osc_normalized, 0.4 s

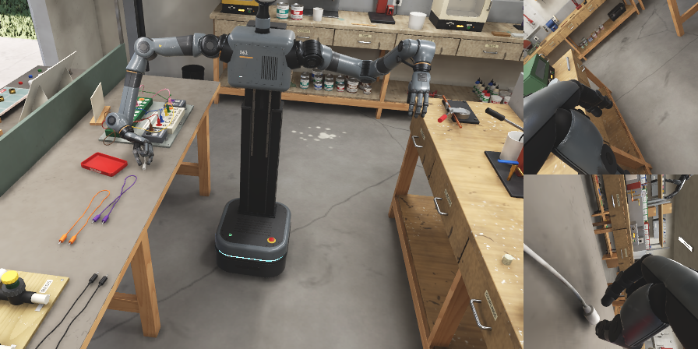R 446 -443 33, 65 24 -72, -13 97 20, 9, tips 17 29 124, 25 64 125, 6 44 75, -13 40 66. L 332 635 359, 0 0 -100, -100 0 0, 96, tips 17 13 122, 29 -106 123, 6 -107 125, -18 -107 121. Base. Camera 1933 233 1057, -82 -9 -56, -14 99 5

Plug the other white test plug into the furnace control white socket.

[0.004, 0.004, -0.067, 0.000, 0.000, 0.000, 0.82, 0.000, 0.000, 0.000, 0.000, 0.000, 0.000, 0.000, 0.000, 0.000, 0.000, 0.000, 0.000, 0.000, 0.000, 0.000, 0.000, 0.000, 0.000, -1.00, 0.000, 0.000, 0.000, 0.000, 0.000, 0.000, 0.000, 0.000, 0.000, 0.000, 0.000, 0.000, 0.000, 0.000, 0.000]
